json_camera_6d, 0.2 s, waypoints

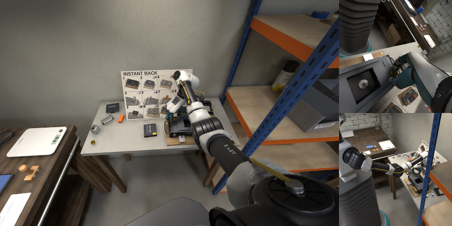R 30 34 796, 0 69 72, -79 44 -42, 27, tips 15 25 125, 23 67 126, 7 68 125, -10 41 66, -22 39 59. Base. Head -26 46. Camera 1537, 0 -69 -72
{"arm": {"position": [0.030, 0.034, 0.796], "rotation": [0.615, 0.571, -0.544, -0.789, 0.445, -0.425], "gripper": 0.027, "thumb": [0.015, 0.025, 0.125], "index": [0.023, 0.067, 0.126], "middle": [0.007, 0.068, 0.125], "ring": [-0.010, 0.041, 0.066], "little": [-0.022, 0.039, 0.059]}, "base": [0.000, 0.000, 0.000], "head": [-0.450, 0.798]}

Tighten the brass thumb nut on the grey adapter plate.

{"arm": {"position": [0.031, 0.034, 0.796], "rotation": [0.611, 0.571, -0.548, -0.791, 0.443, -0.421], "gripper": 0.027, "thumb": [0.015, 0.026, 0.125], "index": [0.023, 0.067, 0.126], "middle": [0.007, 0.068, 0.125], "ring": [-0.010, 0.041, 0.066], "little": [-0.022, 0.039, 0.059]}, "base": [0.000, 0.000, 0.000], "head": [-0.450, 0.798]}
